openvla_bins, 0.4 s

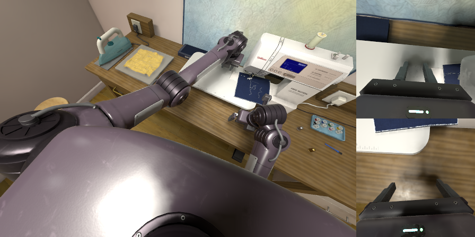R 313 23 578, 12 16 98, 93 34 -17, 110. L 288 -304 698, 22 5 97, 87 45 -22, 39. Camera 1335, 0 -44 -90

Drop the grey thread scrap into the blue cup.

128 128 128 128 128 128 255 127 128 128 128 129 127 1
